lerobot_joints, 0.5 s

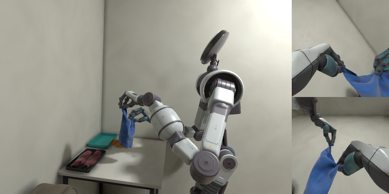R joints 12 22 -30 124 145 4 -126, 578 44 339, 78 56 -29, 22 19 96, 0, tips 19 48 152, 28 65 155, 6 64 154. L joints 24 47 -9 137 37 -45 21, 607 176 452, 63 -33 -70, -61 35 -71, 0, tips 19 -54 152, 34 -60 154, 5 -59 154. Torso joints 553. Base. Camera 266 1400 704, 16 -98 -14, -98 -17 6
{"right_j1.pos": 12.1, "right_j2.pos": 22.4, "right_j3.pos": -29.7, "right_j4.pos": 124.0, "right_j5.pos": 144.9, "right_j6.pos": 3.8, "right_j7.pos": -125.6, "right_grip.pos": 0, "right_thumb_x.pos": 19.5, "right_thumb_y.pos": 48.4, "right_thumb_z.pos": 152.5, "right_index_x.pos": 27.7, "right_index_y.pos": 64.6, "right_index_z.pos": 154.6, "right_middle_x.pos": 5.7, "right_middle_y.pos": 63.8, "right_middle_z.pos": 154.3, "left_j1.pos": 23.6, "left_j2.pos": 47.2, "left_j3.pos": -8.6, "left_j4.pos": 136.6, "left_j5.pos": 37.4, "left_j6.pos": -45.1, "left_j7.pos": 20.5, "left_grip.pos": 0, "left_thumb_x.pos": 19.1, "left_thumb_y.pos": -54.0, "left_thumb_z.pos": 152.0, "left_index_x.pos": 34.1, "left_index_y.pos": -59.8, "left_index_z.pos": 154.0, "left_middle_x.pos": 5.2, "left_middle_y.pos": -59.2, "left_middle_z.pos": 154.1, "t1.pos": 552.5, "forward.pos": 0.0, "left.pos": 0.0, "turn_left.pos": 0.0}

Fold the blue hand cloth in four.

{"right_j1.pos": 12.0, "right_j2.pos": 18.9, "right_j3.pos": -29.5, "right_j4.pos": 121.5, "right_j5.pos": 143.7, "right_j6.pos": -2.0, "right_j7.pos": -124.5, "right_grip.pos": 0, "right_thumb_x.pos": 24.3, "right_thumb_y.pos": 69.8, "right_thumb_z.pos": 144.3, "right_index_x.pos": 28.6, "right_index_y.pos": 49.0, "right_index_z.pos": 148.1, "right_middle_x.pos": 6.2, "right_middle_y.pos": 57.2, "right_middle_z.pos": 151.0, "left_j1.pos": 21.4, "left_j2.pos": 58.9, "left_j3.pos": -10.8, "left_j4.pos": 131.2, "left_j5.pos": 55.2, "left_j6.pos": -31.2, "left_j7.pos": 10.4, "left_grip.pos": 0, "left_thumb_x.pos": 24.0, "left_thumb_y.pos": -73.8, "left_thumb_z.pos": 143.3, "left_index_x.pos": 29.0, "left_index_y.pos": -45.0, "left_index_z.pos": 147.6, "left_middle_x.pos": 6.1, "left_middle_y.pos": -53.0, "left_middle_z.pos": 149.9, "t1.pos": 552.5, "forward.pos": 0.0, "left.pos": -0.2, "turn_left.pos": 0.0}
